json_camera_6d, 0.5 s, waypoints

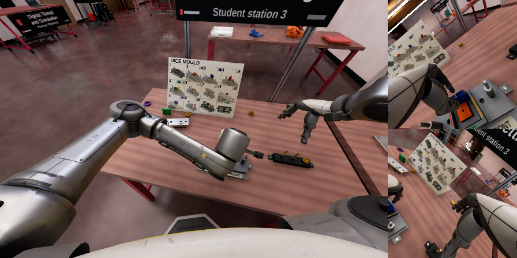R 361 -6 476, 0 65 76, -10 -76 64, 104, tips 9 -10 133, 25 112 135, 7 113 135, -11 113 131. L 149 91 583, 1 64 77, -21 76 -62, 10, tips 16 -33 134, 16 -70 135, 7 -47 75, -11 -44 70. Base. Camera 581, 0 -64 -77
{"right": {"position": [0.361, -0.006, 0.476], "rotation": [-0.995, 0.081, -0.065, -0.104, -0.760, 0.642], "gripper": 0.104, "thumb": [0.009, -0.010, 0.133], "index": [0.025, 0.112, 0.135], "middle": [0.007, 0.113, 0.135], "ring": [-0.011, 0.113, 0.131]}, "left": {"position": [0.149, 0.091, 0.583], "rotation": [0.977, 0.161, -0.143, -0.215, 0.755, -0.619], "gripper": 0.010, "thumb": [0.016, -0.033, 0.134], "index": [0.016, -0.070, 0.135], "middle": [0.007, -0.047, 0.075], "ring": [-0.011, -0.044, 0.070]}, "base": [0.000, 0.000, 0.000]}

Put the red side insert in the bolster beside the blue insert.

{"right": {"position": [0.361, -0.007, 0.476], "rotation": [-0.995, 0.082, -0.063, -0.104, -0.760, 0.642], "gripper": 0.104, "thumb": [0.009, -0.010, 0.133], "index": [0.025, 0.112, 0.135], "middle": [0.007, 0.113, 0.135], "ring": [-0.011, 0.113, 0.131]}, "left": {"position": [0.078, 0.028, 0.583], "rotation": [0.980, 0.148, -0.131, -0.197, 0.758, -0.622], "gripper": 0.010, "thumb": [0.016, -0.032, 0.134], "index": [0.017, -0.069, 0.135], "middle": [0.007, -0.047, 0.078], "ring": [-0.011, -0.044, 0.071]}, "base": [0.000, 0.000, 0.000]}
